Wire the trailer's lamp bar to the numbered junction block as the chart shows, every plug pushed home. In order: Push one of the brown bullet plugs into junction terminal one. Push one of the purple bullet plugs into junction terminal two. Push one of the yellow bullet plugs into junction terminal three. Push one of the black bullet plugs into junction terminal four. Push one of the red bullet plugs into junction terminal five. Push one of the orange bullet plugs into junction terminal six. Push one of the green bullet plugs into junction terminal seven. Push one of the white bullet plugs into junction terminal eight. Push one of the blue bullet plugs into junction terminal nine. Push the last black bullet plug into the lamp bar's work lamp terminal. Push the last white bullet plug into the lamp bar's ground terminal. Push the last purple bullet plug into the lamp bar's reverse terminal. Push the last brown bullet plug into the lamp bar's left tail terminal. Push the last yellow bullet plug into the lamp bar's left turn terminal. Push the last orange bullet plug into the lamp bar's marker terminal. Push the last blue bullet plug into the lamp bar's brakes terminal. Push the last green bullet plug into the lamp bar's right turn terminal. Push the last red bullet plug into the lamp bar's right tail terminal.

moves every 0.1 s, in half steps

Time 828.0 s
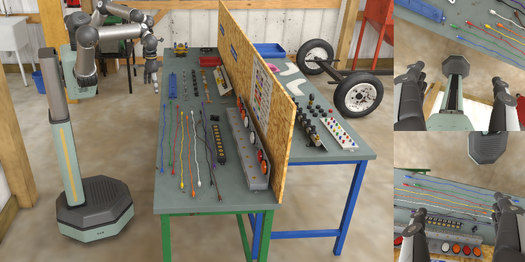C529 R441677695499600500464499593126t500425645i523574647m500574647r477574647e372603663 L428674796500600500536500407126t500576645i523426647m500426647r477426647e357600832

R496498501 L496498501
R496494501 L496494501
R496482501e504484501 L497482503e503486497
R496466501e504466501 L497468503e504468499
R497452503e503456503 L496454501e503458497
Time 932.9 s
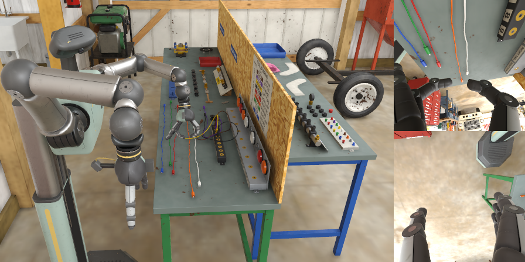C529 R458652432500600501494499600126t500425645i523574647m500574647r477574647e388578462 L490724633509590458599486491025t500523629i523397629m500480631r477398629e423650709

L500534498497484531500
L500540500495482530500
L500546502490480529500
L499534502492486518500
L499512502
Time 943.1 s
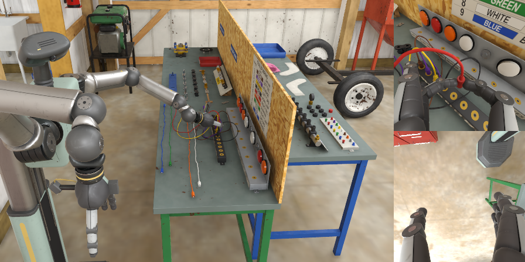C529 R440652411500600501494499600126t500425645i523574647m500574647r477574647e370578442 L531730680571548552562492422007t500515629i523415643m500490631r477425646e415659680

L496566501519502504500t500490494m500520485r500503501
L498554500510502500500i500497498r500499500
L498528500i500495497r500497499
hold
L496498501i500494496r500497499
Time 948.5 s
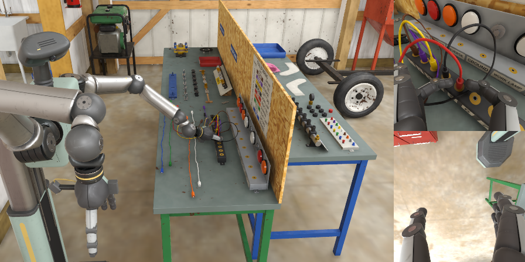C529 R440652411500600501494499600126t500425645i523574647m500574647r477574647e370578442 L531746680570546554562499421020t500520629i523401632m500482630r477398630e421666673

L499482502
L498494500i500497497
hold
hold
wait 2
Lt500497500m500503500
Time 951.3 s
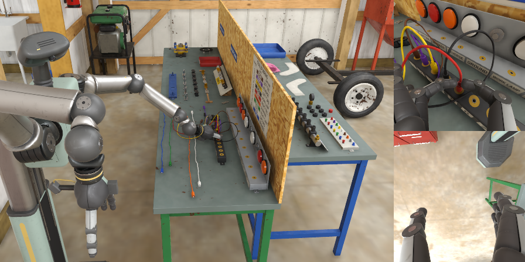C529 R440652410500600501494499600126t500425645i523574647m500574647r477574647e370578442 L531745680570546554562499421006t500512629i523397629m500489630r477404635e421666673

L493522504
L495522505t500501501
L495520505
L493516504
L493514504
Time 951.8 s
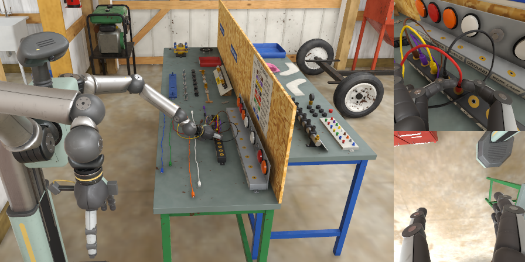C529 R440652410500600501494499600126t500425645i523574647m500574647r477574647e370578442 L531745680570546554562499422006t500512628i523397629m500489630r477404635e421666673

Lt500501502
hold
Lt500502503
hold
L495512503t500506503m500496500
L495508503t500511503m500492500
L497506503t500514502m500491500
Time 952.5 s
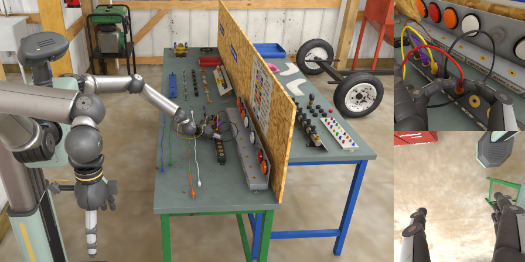C529 R440652410500600501494499600126t500425645i523574647m500574647r477574647e370578442 L531745680570547555562499422011t500515628i523397629m500486630r477404635e421666674

L498502500t500515503
L500500498t500512502
Lt500501499
Lt500496498
Lt500495499
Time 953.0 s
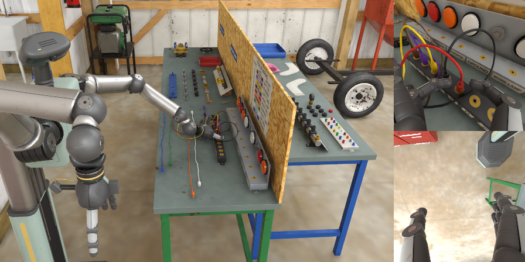C529 R440652411500600501494499600126t500425645i523574647m500574647r477574647e370578442 L531745680570547554562500421028t500526629i523397629m500479630r477404635e421666674

hold
hold
hold
L485472489
L470446478
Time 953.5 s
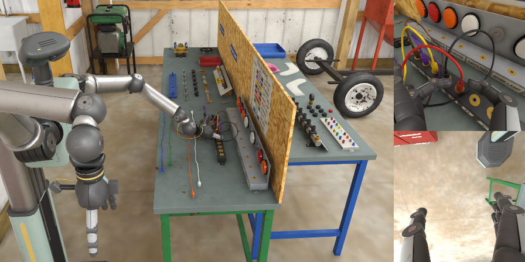C529 R440652411500600501494499600126t500425645i523574647m500574647r477574647e370578442 L530743679569547554562500421025t500522629i523397629m500479630r477404635e420664675

L455432467496500499500
L448432463492500500500
L459430473481502496500
L479434489470504493500
L491436498465506490500
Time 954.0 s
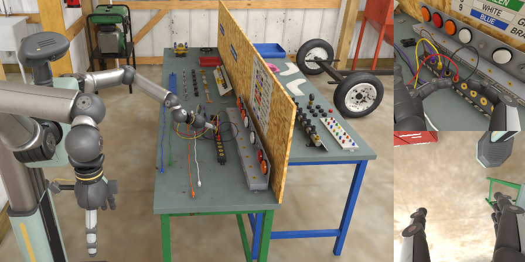C529 R440652411500600501494499600126t500425645i523574647m500574647r477574647e370578442 L520725672572552546560487421025t500522629i523398629m500479630r477404635e408658685

L495440497466506485500
L493448489465508484500
L491452478465510484500
L487460462466510487500
L484472448465510492500
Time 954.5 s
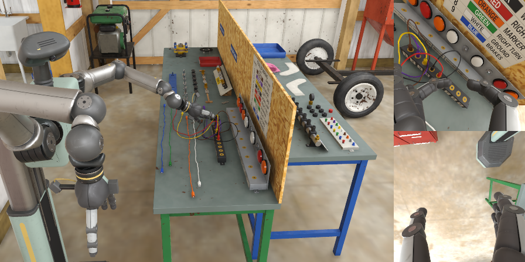C529 R440652411500600501494499600126t500425645i523574647m500574647r477574647e370578442 L519712666581553523551454427025t500522629i523398629m500479630r477404635e396654693

L481486439465510500500
L479494429464510504500
L478496425463510509500
L478496425464510513500
L480496423464510515500e515490494
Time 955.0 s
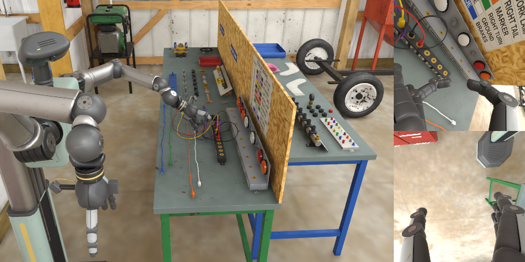C529 R440652411500600501494499600126t500425645i523574647m500574647r477574647e370578442 L514710647579561496548434443025t500522629i523398629m500479630r477404635e394654693

L480498423467508516500
L479498419468506520500
L479498421470506521500
L479496421473506523500
L479496419473506525500
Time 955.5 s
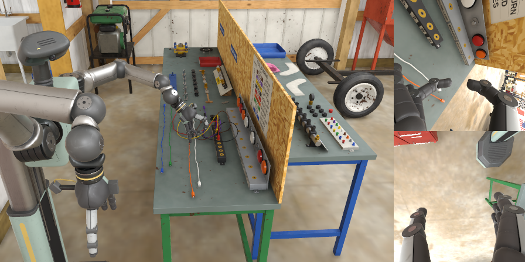C529 R440652411500600501494499600126t500425645i523574647m500574647r477574647e370578441 L508710624567569473558429460025t500522629i523398629m500479630r477404635e401652690

L478498415474506529500
L478498415476504530500
L479498410479504532500
L478498407481504533500e564490456
L476498405485502534500e566488449
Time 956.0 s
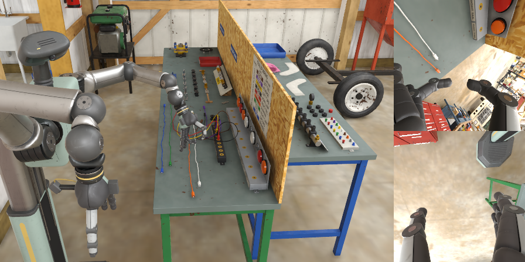C529 R440652411500600501494499600126t500425645i523574647m500574647r477574647e370578441 L502710599544577455576441473025t500522629i523398629m500479630r477404635e415652682

L475496403486500536500
L479502410490498535500
L482510422496496536500
L485522436500492537500
L489534453502486534500
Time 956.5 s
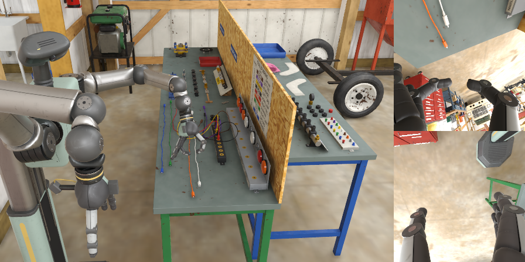C529 R440652411500600501494499600126t500425645i523574647m500574647r477574647e370578441 L497713576518585450593468480025t500522629i523398629m500479630r477404635e431651665

L493546469504484534500
L496554482505482532500
L498560490505480532500
L499568494503478530500
L498578499498480527500
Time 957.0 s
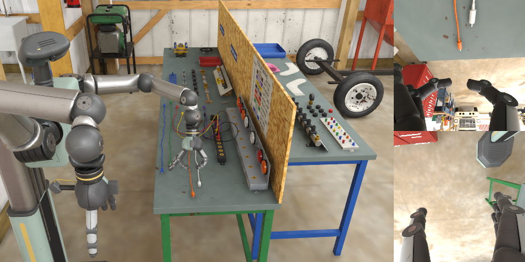C529 R440652411500600501494499600126t500425645i523574647m500574647r477574647e370578441 L496728570499589455600499497025t500522629i523398629m500479630r477404635e440656650

L498588500497482521500
L499578502496488511500
L499560502
L499528502498500500500
L497508503500500500500
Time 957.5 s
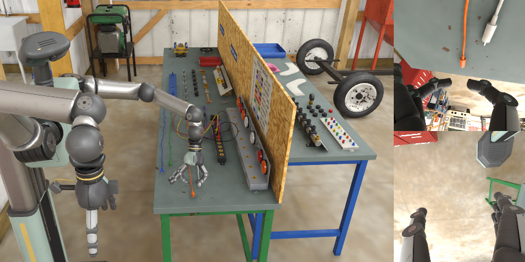C529 R440652411500600501494499600126t500425645i523574647m500574647r477574647e370578441 L495746570493588453599510505025t500522629i523398629m500479630r477404635e440665645

L499498502
hold
L498502500
L497520497500496500500
L497540495500492500500
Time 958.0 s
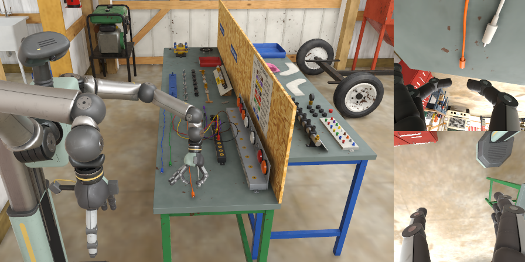C529 R440652411500600501494499600126t500425645i523574647m500574647r477574647e370578441 L495748570494588453599510507025t500522629i523398629m500479630r477404635e440666645

L497550495498490500500
L497548497498492499500
L498540499500496498500
L498530500
L498514500
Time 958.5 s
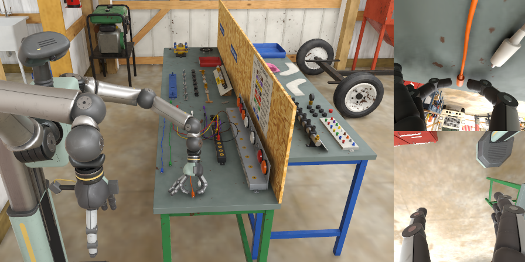C529 R440652411500600501494499600126t500425645i523574647m500574647r477574647e370578441 L495760569497588452599510512025t500522629i523398629m500479630r477404635e439673643

L497504503
hold
hold
L496500501m500502500r500493494
L496500499t500497500m500505500
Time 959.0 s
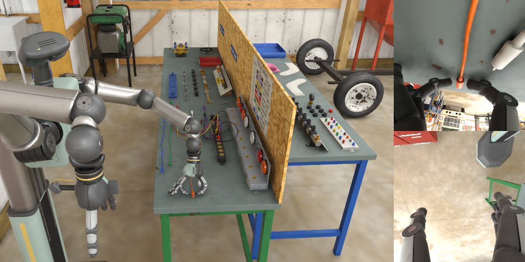C529 R440652411500600501494499600126t500425645i523574647m500574647r477574647e370578441 L495761568498588452599509512024t500522629i523398629m500480630r477403634e438673643

L496502499
L495502497t500496500m500505500
Lm500505500
Lt500497501m500505500
Lt500497501m500505500
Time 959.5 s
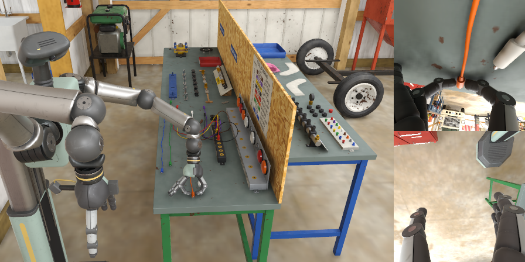C529 R440652411500600501494499600126t500425645i523574647m500574647r477574647e370578441 L495761568498588452599509512013t500518629i523398629m500488630r477400631e439674643

Lt500497500m500505500
L496498501t500496500m500502500
L496494501t500493496i500502502m500513492r500499499
L499484502t500485490i500504504m500525480r500502502
L499476502t500483488i500506505m500527477r500506505
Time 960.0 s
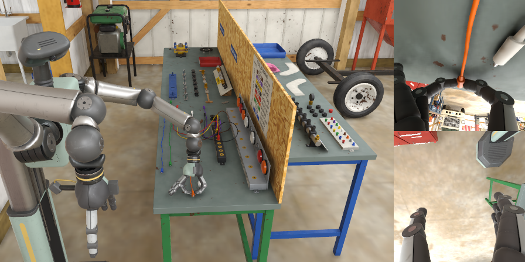C529 R440652411500600501494499600126t500425645i523574647m500574647r477574647e370578441 L495759568497588452599509512008t500515629i523399631m500490630r477401632e439673643

L498466500t500487490i500506505m500523482r500509507
L498458500t500488493i500506505m500520487r500508506
L499450502t500489494i500506505m500519488r500507505
L497452503i500507505
L497468503
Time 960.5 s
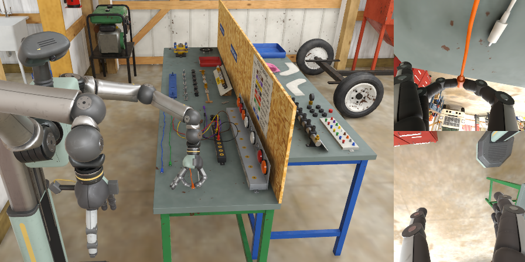C529 R440652411500600501494499600126t500425645i523574647m500574647r477574647e370578441 L495748568498588452599509512008t500515629i523409639m500490631r477411640e439668646

L498488500500500502500
L498498500t500489493i500504503r500501501
Li500505503
Li500503502
L497498503i500500499
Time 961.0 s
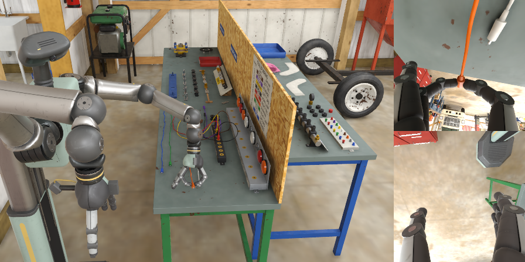C529 R440652411500600501494499600126t500425645i523574647m500574647r477574647e370578441 L495748568497588452599510512008t500515629i523415642m500490631r477413641e439668646

L496484511501502496500i500500499r500499499
L498460525506506490500i500501501
L498438535509512486500i500505503
L498428544507518478500
L496432544506520472500i500500499
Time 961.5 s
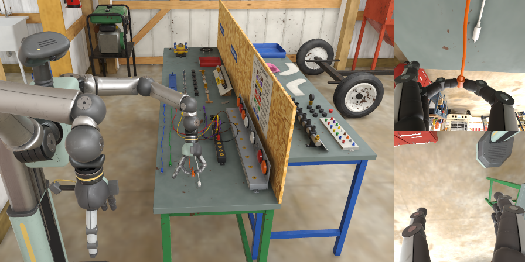C529 R440652410500600501494499600126t500425645i523574647m500574647r477574647e370578441 L496734576505590457600496502008t500515629i523419644m500490631r477416643e437661653

L498438544505520468500i500499499e476462553
L497446542505518468500i500501500
L499450541504518466500i500504502
L500454545504516466500
L502458551504514466500
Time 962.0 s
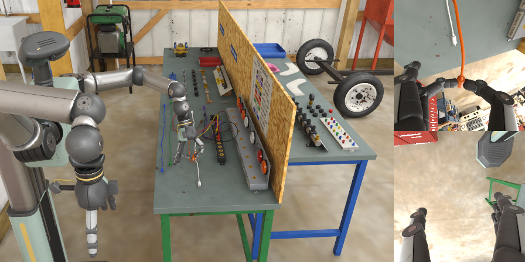C529 R440652411500600501494499600126t500425645i523574647m500574647r477574647e370578441 L497721587526588459593466485008t500515629i523420645m500490631r477416643e428653669

L504460563506512466500
L507462574510508465500
L510466584515504466500i500501500m500519487
L512474587517502467500
L515480591522502470500i500501500
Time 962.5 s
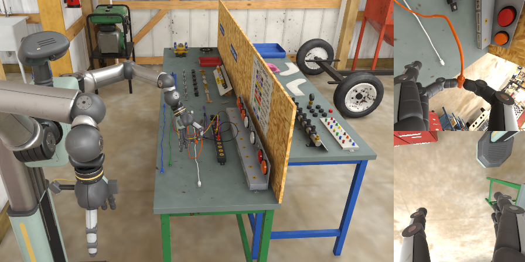C529 R440652411500600501494499600126t500425645i523574647m500574647r477574647e370578441 L500712609550580468576441473008t500515629i523422645m500490631r477416643e412651683

L516486593524500472500t500488493m500520486
L516490595525498474500t500489493m500519487
L516496595527496475500t500488493m500521486e458496522
L518498592529494477500m500520486e465496518
L518498594532494478500t500489493m500519487e469498516
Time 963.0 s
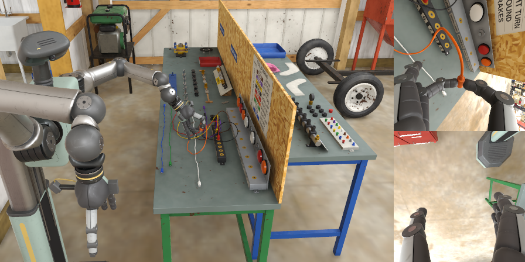C529 R440652411500600501494499600126t500425645i523574647m500574647r477574647e370578441 L506710635569572489563434458008t500515629i523422645m500490631r477416643e400650691

L519500590533494482500
L522500585533494484500
L524502583534492488500t500487492m500522484
L525500580535492490500t500484490m500525480
L529498578537492489500i500501500
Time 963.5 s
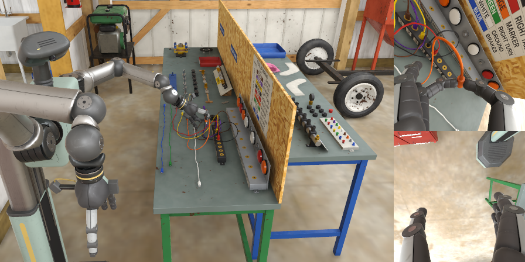C529 R440652411500600501494499600126t500425645i523574647m500574647r477574647e370578441 L513710659577562515558443441007t500515629i523422645m500490631r477416643e396651693

L534500574537492491500
L543500560536492496500t500482488m500528477
L554502539537494500500t500480486i500499500m500530473
L557512517536496506500t500478484m500533469
L550528503535496510500t500478483m500534467
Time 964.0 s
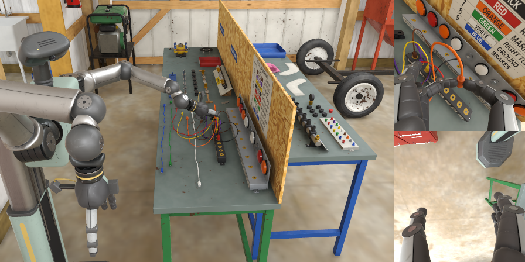C529 R440652411500600501494499600126t500425645i523574647m500574647r477574647e370578441 L527712672575553539561466428007t500515629i523422645m500490631r477416643e406653687

L536544496534498515500e572508450
L519554495532500515500
L507566496534502515500i500501500m500533469
L500580498533502511500t500481486i500504501m500529474r500497498
L500576500526502506500t500485489i500507503m500525479r500499499
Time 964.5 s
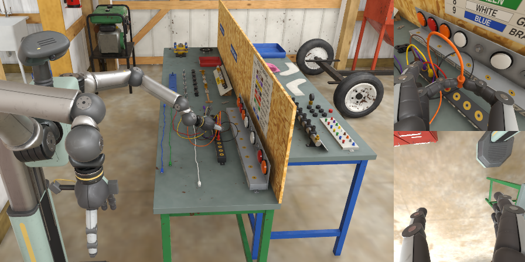C529 R440652411500600501494499600126t500425645i523574647m500574647r477574647e370578441 L531730671569547554563498422007t500515629i523425646m500490631r477416643e421657675

L498566500513502503500t500488492i500505502m500521484
L498542499504502499500t500489493i500501501m500519486r500497498
L496518499i500497499r500494496
L496502501
Li500497499r500493496
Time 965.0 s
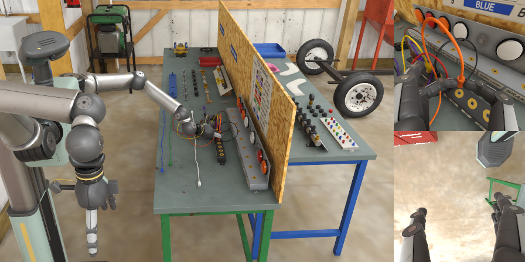C529 R440652411500600501494499600126t500425645i523574647m500574647r477574647e370578441 L531738671570545555562501421007t500515629i523425646m500490631r477418644e424661672

hold
L498510500
L498532499i500498499
L495540497
L498532499
